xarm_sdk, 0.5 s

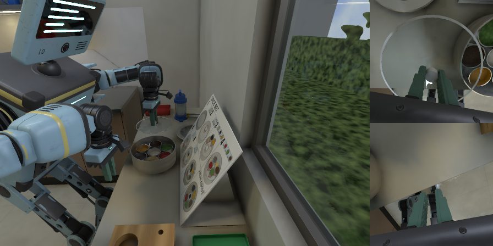R 391 -169 101, 0 0 -100, 0 -100 0, 15. L 420 196 112, 0 0 -100, -1 -100 0, 21. Base. Camera 718 -585 522, -16 88 -46, 99 17 -2
right.set_servo_cartesian([390.5, -169.1, 101.0, -179.9, 0.1, 0.1])
right.set_gripper_position(117)
left.set_servo_cartesian([420.3, 196.0, 111.7, -180.0, 0.0, -0.8])
left.set_gripper_position(161)
base.move(0.0, 0.0, 0.0)

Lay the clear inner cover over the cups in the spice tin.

right.set_servo_cartesian([390.5, -169.2, 100.3, -179.8, 0.1, 0.1])
left.set_servo_cartesian([451.5, 79.7, 101.6, -180.0, 0.1, -0.8])
left.set_gripper_position(115)
base.move(-0.1, -0.2, 0.0)
